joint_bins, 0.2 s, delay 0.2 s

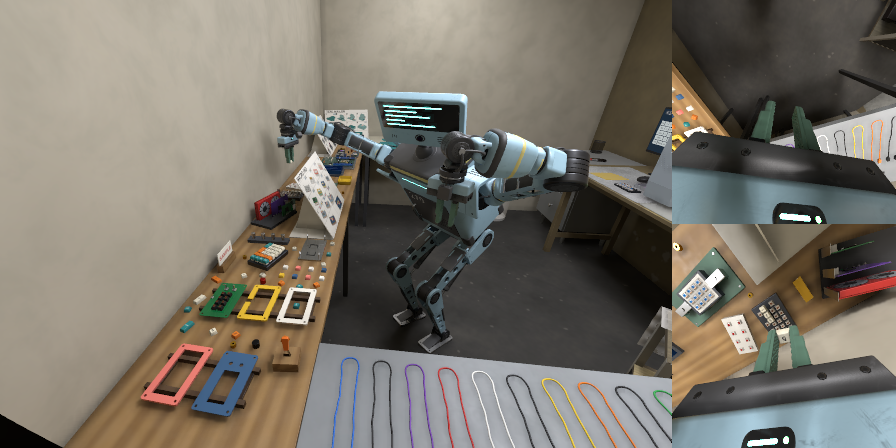R joints 160 57 -105 62 -80 111 -117, 554 -519 228, -1 1 -100, 85 53 -1, 17. L joints 19 121 41 104 124 -100 53, 433 383 252, -1 0 -100, -34 94 0, 26. Torso joints 243. Base. Camera 1081 912 645, -43 -78 -46, -87 49 -1

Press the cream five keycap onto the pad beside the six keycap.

111 141 127 140 123 107 105 0 128 128 128 128 128 128 128 60 128 128 128 128
